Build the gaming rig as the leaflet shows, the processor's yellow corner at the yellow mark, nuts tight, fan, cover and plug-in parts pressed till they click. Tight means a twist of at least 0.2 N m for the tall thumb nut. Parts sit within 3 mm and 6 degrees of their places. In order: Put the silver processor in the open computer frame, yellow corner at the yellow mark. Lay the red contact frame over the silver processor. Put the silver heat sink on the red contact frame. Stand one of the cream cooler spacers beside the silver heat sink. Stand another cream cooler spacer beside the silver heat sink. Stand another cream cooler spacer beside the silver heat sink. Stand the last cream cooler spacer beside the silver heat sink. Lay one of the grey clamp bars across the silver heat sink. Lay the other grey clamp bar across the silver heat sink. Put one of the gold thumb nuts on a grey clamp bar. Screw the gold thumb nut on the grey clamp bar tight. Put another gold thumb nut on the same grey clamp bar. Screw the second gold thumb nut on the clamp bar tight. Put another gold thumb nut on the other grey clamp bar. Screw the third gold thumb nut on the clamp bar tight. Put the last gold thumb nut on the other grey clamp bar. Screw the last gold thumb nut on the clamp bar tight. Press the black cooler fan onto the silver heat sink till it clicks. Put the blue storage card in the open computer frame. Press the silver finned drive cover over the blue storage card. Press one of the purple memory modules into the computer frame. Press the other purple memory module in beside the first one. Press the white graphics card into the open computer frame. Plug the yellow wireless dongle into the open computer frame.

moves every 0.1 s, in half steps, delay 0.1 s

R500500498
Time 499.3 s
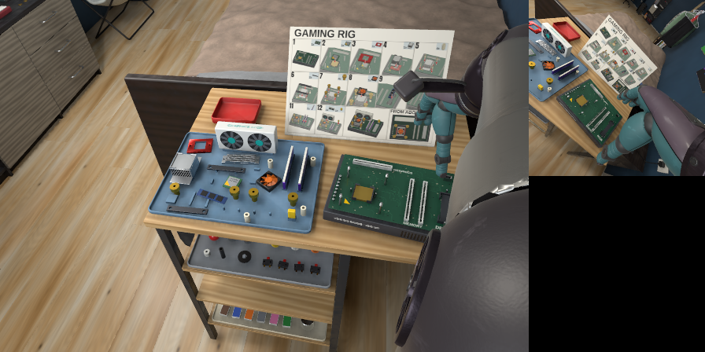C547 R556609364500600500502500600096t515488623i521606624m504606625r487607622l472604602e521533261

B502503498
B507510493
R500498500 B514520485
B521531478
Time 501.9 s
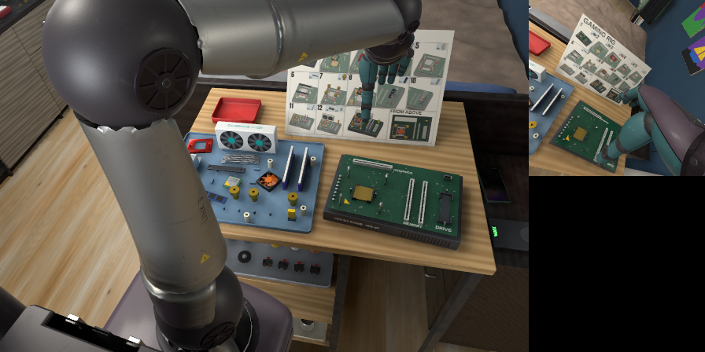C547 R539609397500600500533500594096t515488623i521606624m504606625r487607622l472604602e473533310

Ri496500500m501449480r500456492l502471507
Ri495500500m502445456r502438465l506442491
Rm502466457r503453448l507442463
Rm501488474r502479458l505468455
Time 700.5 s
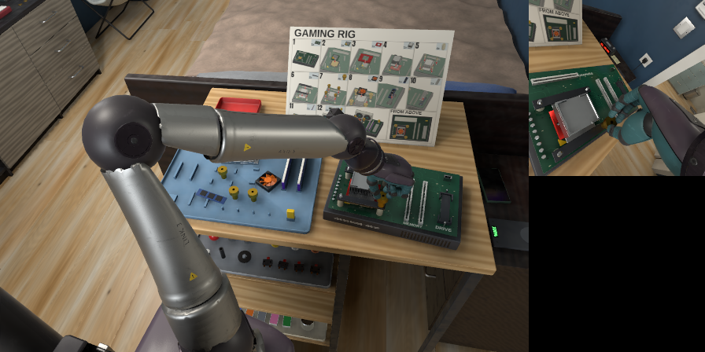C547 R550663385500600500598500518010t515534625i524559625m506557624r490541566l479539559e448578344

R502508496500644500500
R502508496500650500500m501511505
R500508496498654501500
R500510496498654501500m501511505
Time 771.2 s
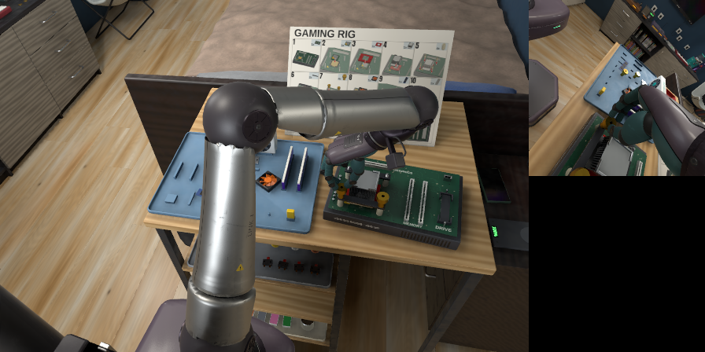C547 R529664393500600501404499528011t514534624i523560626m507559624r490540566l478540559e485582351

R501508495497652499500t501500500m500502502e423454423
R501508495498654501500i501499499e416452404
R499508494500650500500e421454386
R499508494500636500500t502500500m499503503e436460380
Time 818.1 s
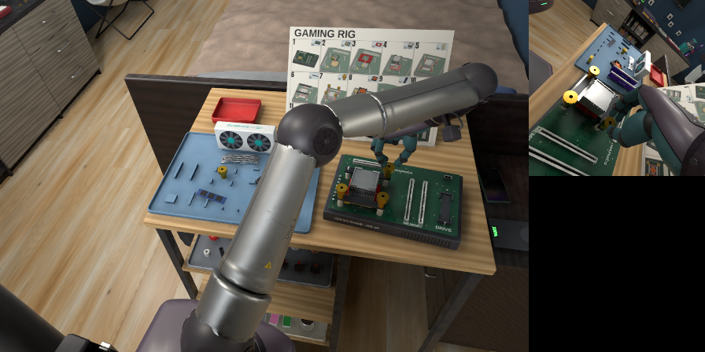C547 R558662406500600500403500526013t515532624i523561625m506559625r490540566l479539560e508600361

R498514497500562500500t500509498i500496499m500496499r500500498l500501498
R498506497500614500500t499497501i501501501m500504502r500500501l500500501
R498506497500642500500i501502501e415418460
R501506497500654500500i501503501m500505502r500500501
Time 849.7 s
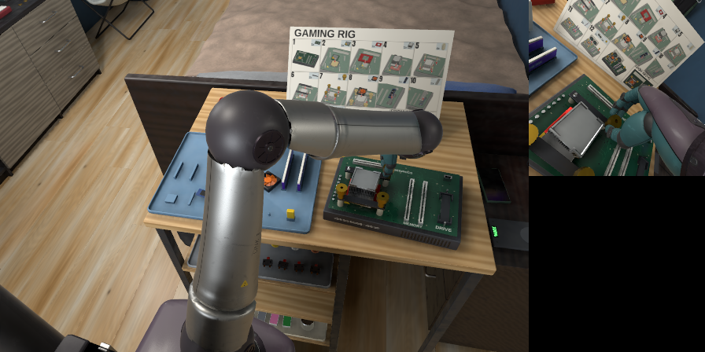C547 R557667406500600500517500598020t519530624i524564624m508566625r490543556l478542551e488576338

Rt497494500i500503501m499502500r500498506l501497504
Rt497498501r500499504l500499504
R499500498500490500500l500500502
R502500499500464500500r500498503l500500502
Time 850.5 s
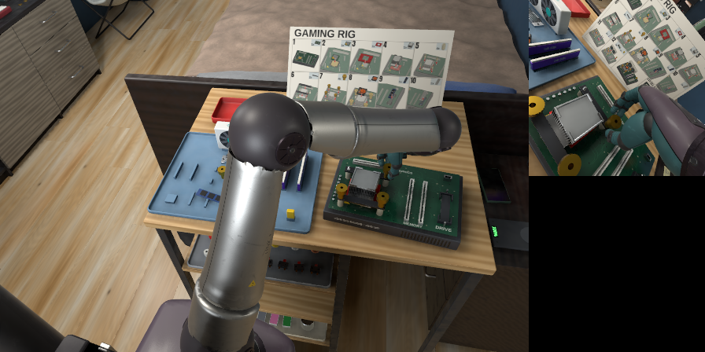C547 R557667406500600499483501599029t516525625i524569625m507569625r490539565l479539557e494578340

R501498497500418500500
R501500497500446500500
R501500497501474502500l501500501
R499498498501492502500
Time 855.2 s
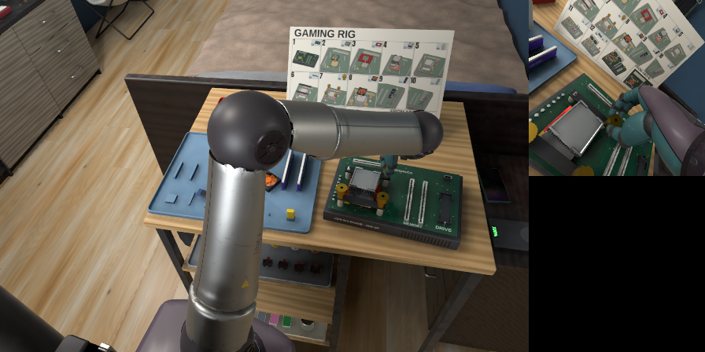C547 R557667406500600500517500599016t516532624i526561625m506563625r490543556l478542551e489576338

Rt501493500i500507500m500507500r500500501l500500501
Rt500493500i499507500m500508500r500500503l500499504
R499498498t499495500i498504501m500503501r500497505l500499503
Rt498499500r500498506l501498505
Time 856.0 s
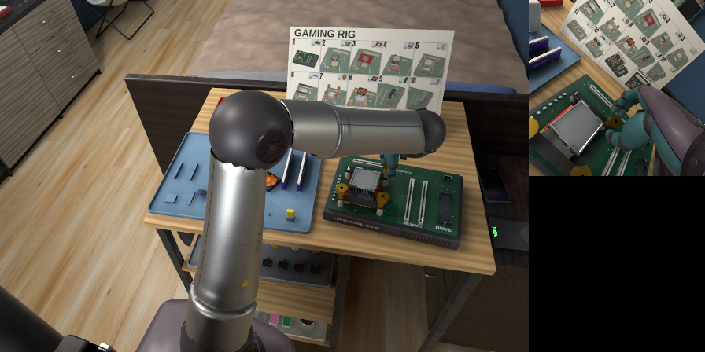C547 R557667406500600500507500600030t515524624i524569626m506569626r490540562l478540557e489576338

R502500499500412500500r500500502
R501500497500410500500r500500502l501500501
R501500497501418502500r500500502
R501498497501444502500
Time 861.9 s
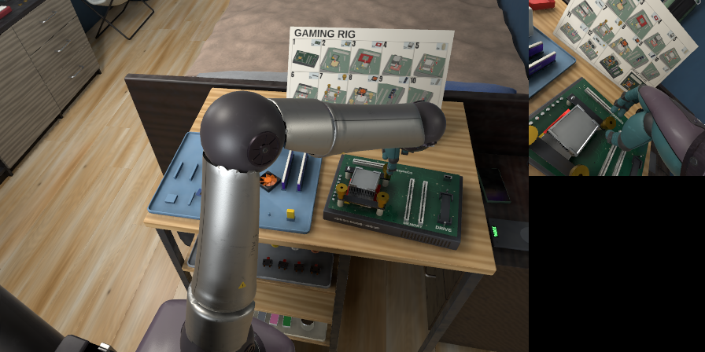C547 R557662406500600500517500599031t514524625i523570626m506570625r490541565l478540559e487575337

R499502498t501501500i500499500m500499500
R499504498500494500500
R500506500500458500500
R502504499500414500500
R502502499500380500500e590548541
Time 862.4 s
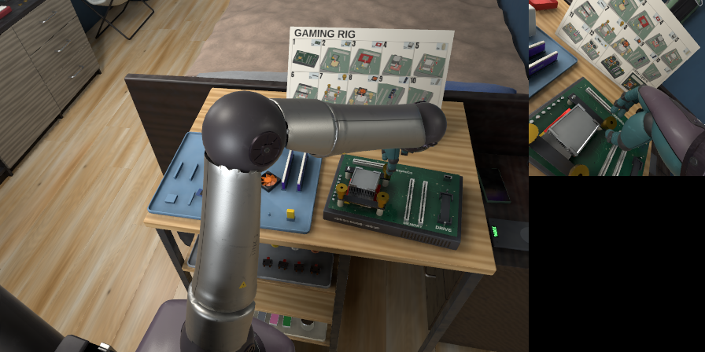C547 R557663406500600500511500599030t515524625i523569626m506569625r490541565l478540559e488576337

R502502496500374500500
R501504497501408502500
R500506496501450502500
R498508497
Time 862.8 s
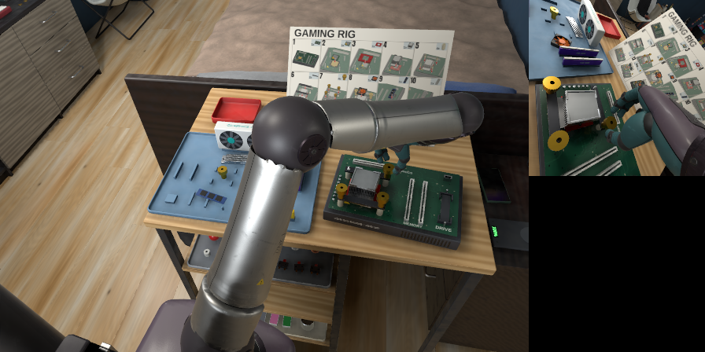C547 R557664406501600499449501586030t515524625i523569626m506569625r490541565l478540559e502583343

R498512497
R499514498
R500514500
hold
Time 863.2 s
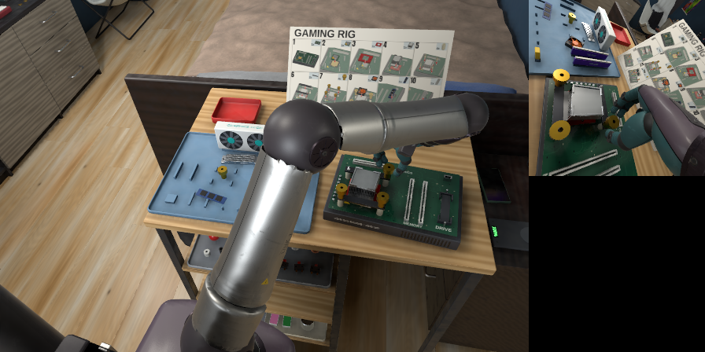C547 R557666406500600500442500582030t515524625i523569626m506569625r490541565l478540559e504585344

R499504498
hold
hold
R499498498
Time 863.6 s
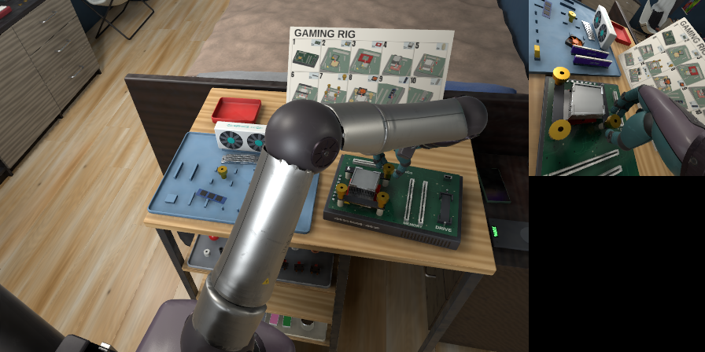C547 R557667406500600500442500582030t515524625i523569626m506569625r490541565l478540559e505585345

hold
Rt500512500i500488500m500489500
hold
Rt500504499i500497499m500497500
Rt501511496i499495497m500497497r500500499l501500499
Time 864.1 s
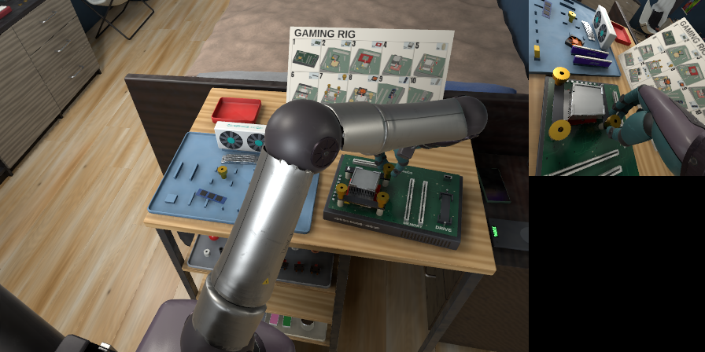C547 R557667406500600500442500582017t515530626i524562627m506563626r490541565l478540559e505585345

Rt503525490i498489495m500490494r500500497l501500498
Rt504536483i497482493m499484492l501500497
Rt504535483i497482493m499484492r500500497
Rt504535483i497480493m500483492r500500497l501500498
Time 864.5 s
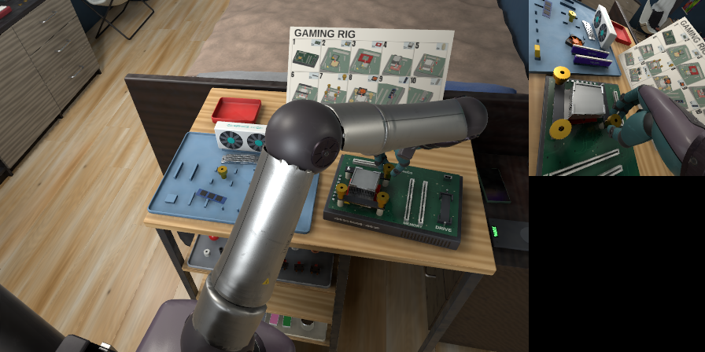C547 R558667406500600500442500582014t515533624i524562625m505563624r490541563l479540557e505585345

R498496501500510500500i497480492l500500498
R498496501500528500500r500500497l500500498
R497496499500544500500
R496496498502554499500m498483492r500501497l500501498
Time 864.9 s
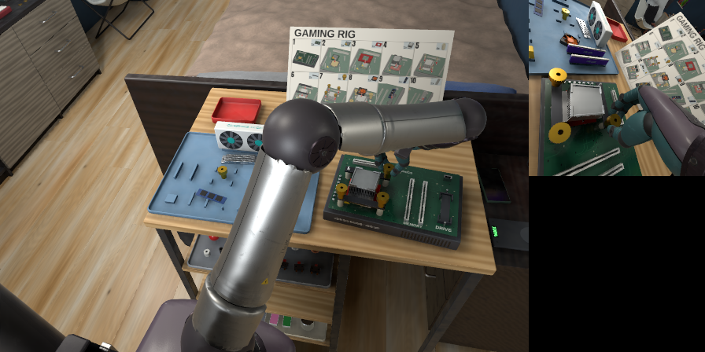C547 R558667406500600500450500586014t515533624i526561625m507562624r490540560l479540554e504585344

R497496499502556499500t506536482i495483493l500501498
R499496498502556499500
R500496500500558500500t511535482r500501498l500501498
R500496500500558500500
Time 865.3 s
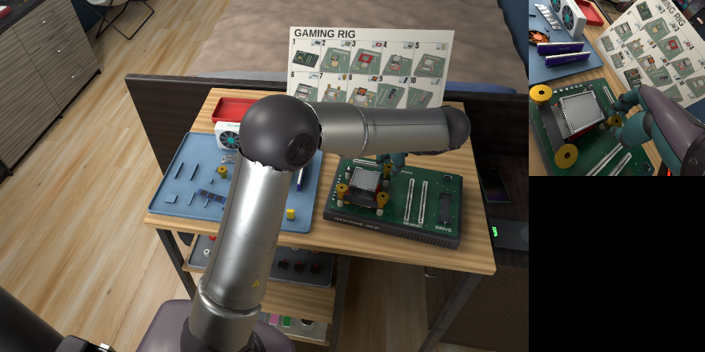C547 R557667405499600500479500598013t509533623i526559625m506563625r490541557l478541552e497580341

R503496501499548498500t515535482m499481491r500501499
R503496501501530497500
Rt519536482r500501500
Ri494481492m501485493
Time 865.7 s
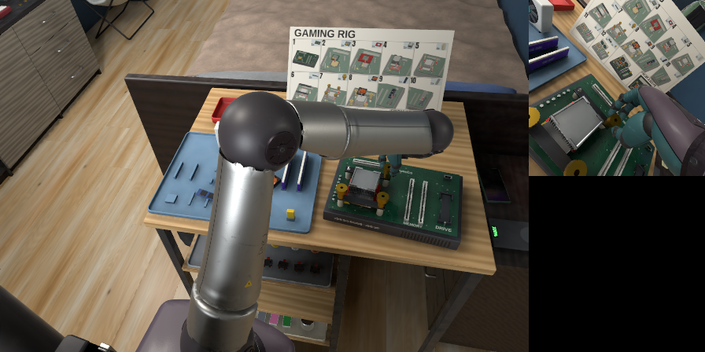C547 R558667406500600500504500600010t508535623i526560625m504559624r490542556l478542551e491577339

R497496499500502500500
Rt517535482i494479491m502488494
hold
Rt518535483
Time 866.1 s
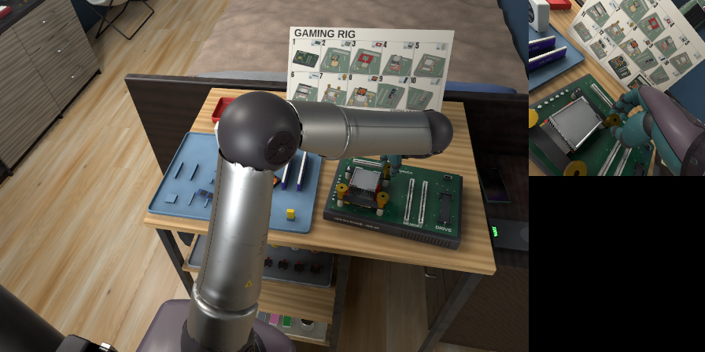C547 R558667406500600500505500600012t510534623i524562626m506559624r490543556l478542551e491577338

hold
hold
Rt517534482m499489494
hold
R493496500t518534483
hold
Rt519535482i496477490
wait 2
Rt514527488i495482493m500492496
Rt505509497i497494498m500497499
Rt500499500i499501500m500501500
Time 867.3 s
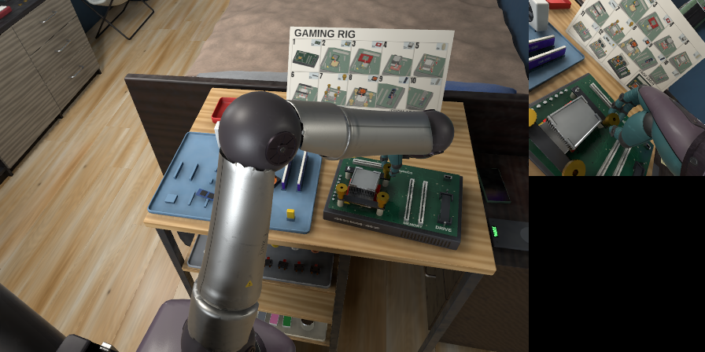C547 R558667406500600500505500600012t512534623i526563626m506559623r490543556l478542551e491577338

Rt500497500i500503500m500503500
Rt501496500i500505500m500505500
Rt504492500i499507499m500509500r500500503l501499504
Rt505492501i499504500m500510501r500499504l500499503
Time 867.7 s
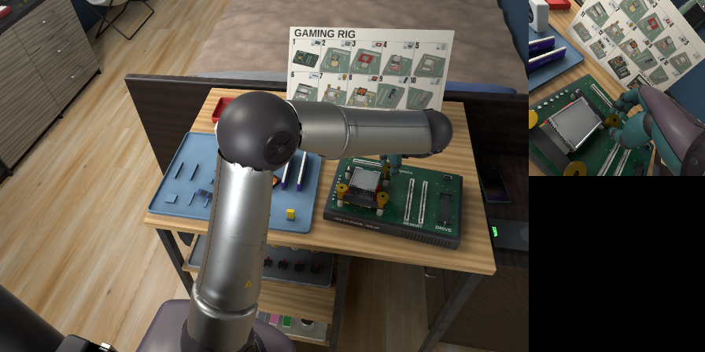C547 R558667406500600500505500600020t510530623i525566626m506563624r490543556l478542551e491577338

Rt504495501i499501500m501507501r500497505l501498506
R501498497500496500500t502500500m501500501r500498505l500499503
R501498497500476500500t500502500r500500504l500500503
R501500497500452500500r500501503l500500502e534518517
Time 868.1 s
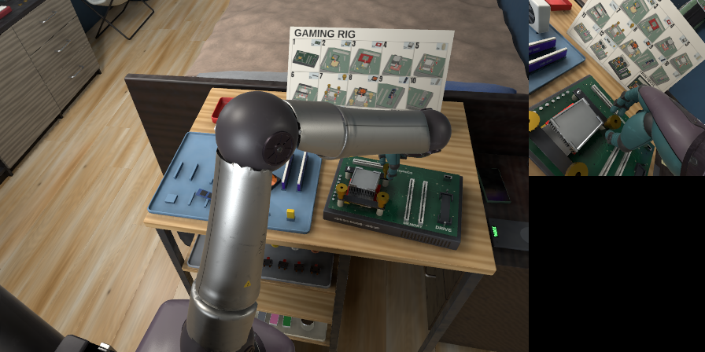C547 R557667406500600500505500600033t515523624i524570625m506572625r490540562l479539556e491577338

R501500497500432500500r500500502
R501500497500426500500r500500502
R501498497500424500500r500499501l501500501
R499498498500428500500
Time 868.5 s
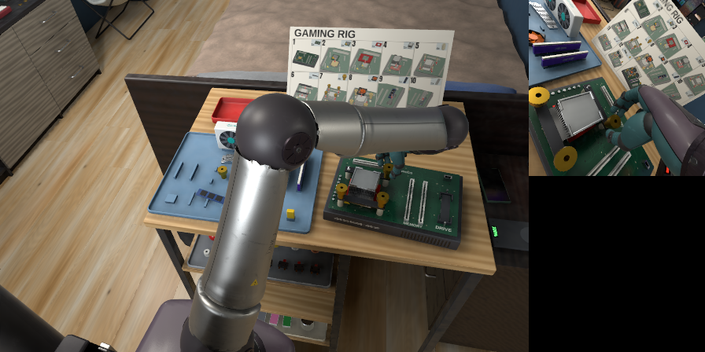C547 R557667406500600500473500596030t515525624i524569625m507569625r490541565l478539558e497580341

R499500498500448500500r500500501
hold
hold
hold
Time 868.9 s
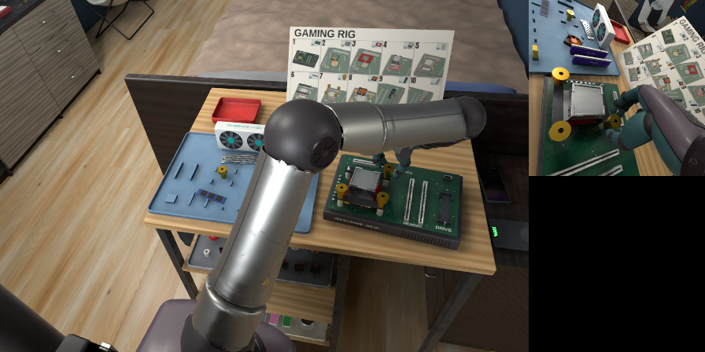C547 R557667406500600500443500582030t515525624i524569625m507569625r490540566l479540559e504585344

hold
Rt500505500i500494500m500494500
Rt500511500i500488500m500488500
Rt500511500
Rt501507498i499497498m499498498r500500499
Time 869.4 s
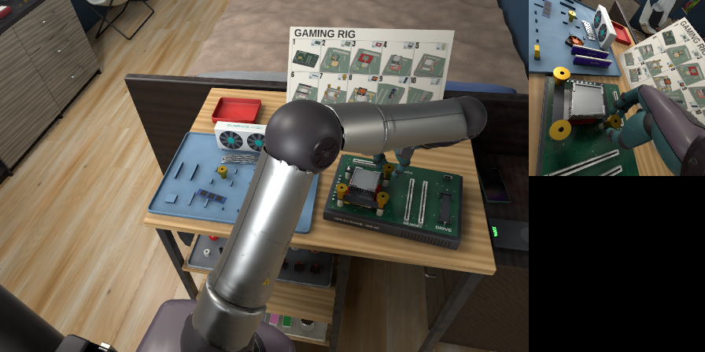C547 R557667406500600500442500582020t515529624i524564626m507565626r490541566l479540559e505585344

R501500497t503521491i498493496m499492494r500500497l500500498
Rt504533484i497487494m499485491
Rt503525489i498489496m499488494r500500497l500500497
Rt502521491i498490496m499489495r500500497
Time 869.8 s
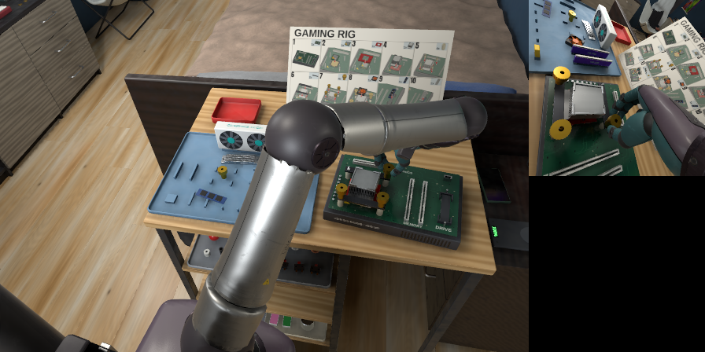C547 R558667406500600500443500582015t515533623i524562625m506563624r490540564l479540558e505585344

R498496501500502500500l501500498
R498496501500518500500t503525490i497488496m500488495r500500497l501501498
R497496499500536500500t503528488i497486495m500487494l500501498
R499496498502550499500t504532485i497484494m500486493r499500497l500500498
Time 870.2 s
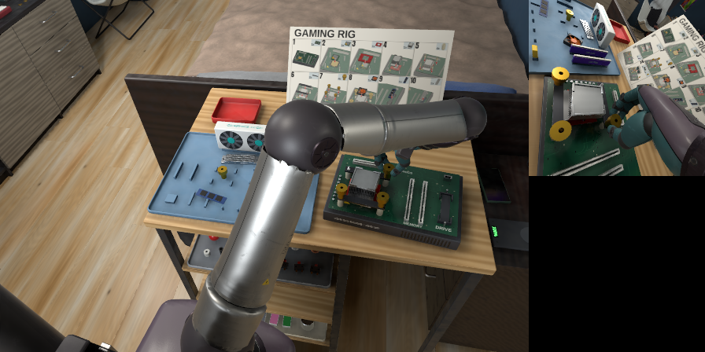C547 R557667406500600499446500584015t514533623i524562624m505563624r491540560l479540555e505585344

R499496498502556499500i497485494l500500498
R500496500502558499500t507532485m500485493r500501497l500501498e452474487
R500496500500560500500t509532485r500501498
R501496502500560500500
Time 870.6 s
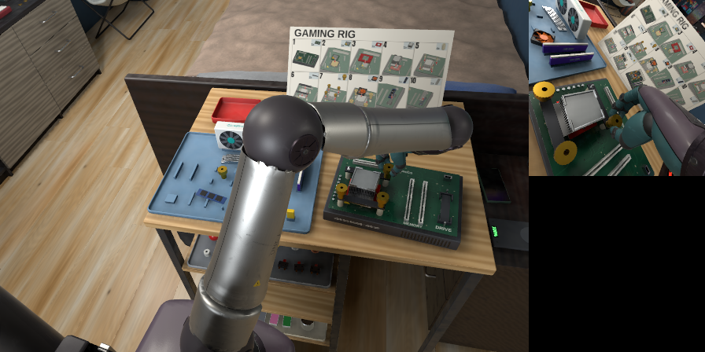C547 R557667405500600500475500597014t509533622i525560624m506564624r490541557l479541552e498581341

R503494501500556500500t513532485m499484493r500501499l500501499
R504496500501540497500
R501496497501522497500t516532485r500502499
R501496497
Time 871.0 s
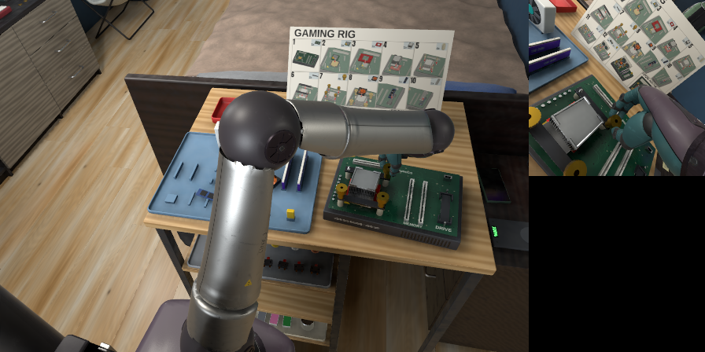C547 R557667406500600500503500600013t507533622i524560624m506563624r490542556l478542551e491577339

hold
hold
Rt516531485i496483494m500487494
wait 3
Rt516532484i496482492
hold
hold
Rt517532484m499488494
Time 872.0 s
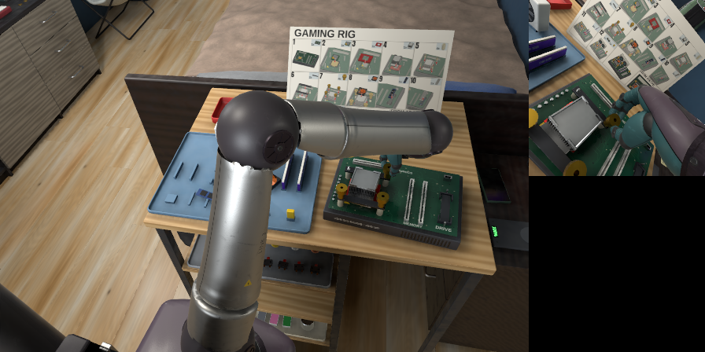C547 R558667406500600500505500600012t510534622i525562624m506561623r490543556l478542551e491577339

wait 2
Rt518532484i495481492m500489495
Rt510517494i497490497m500495498
Rt499500500i500499500m501500500
Rt500498500i500502500m500502500
Rt501496500i500504500m500504500
Rt503493500i500506500m500506500r500499502l500499501
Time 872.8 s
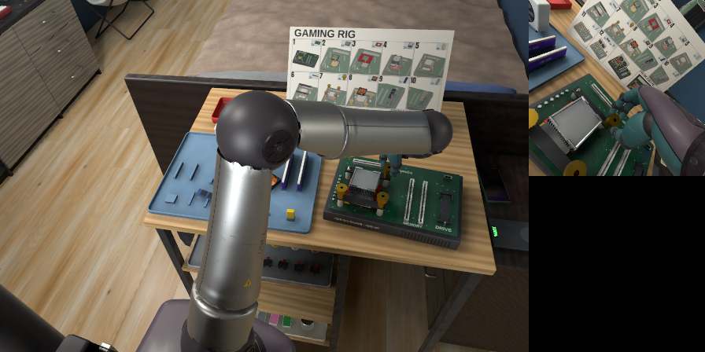C547 R558667406500600500505500600015t509532623i526563625m505561624r490543556l478542551e491577339

Rt505493501i499506500m501508501r500497503l501498505
Rt505495501i499502500m501507501r500498506l500499503
Rt503498501i498500500m501502501r500499504l500498506
R499498498500486500500t501500501l500499504
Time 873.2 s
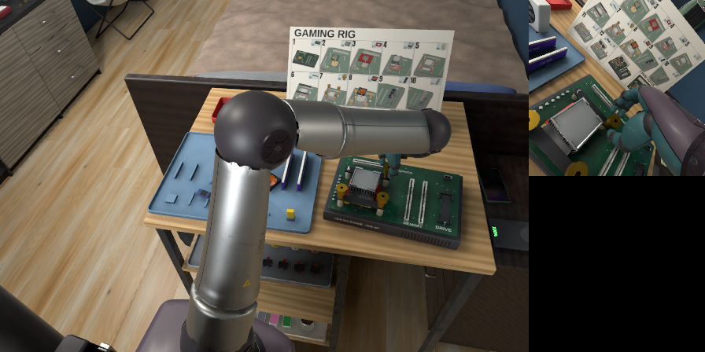C547 R557667406500600500505500600030t514525623i525570625m506570624r490540559l479540554e490577339

R499498498500464500500r500500502
R501498497500442500500l501500502
R501500497500430500500r500500502
R502500499500424500500r500500502
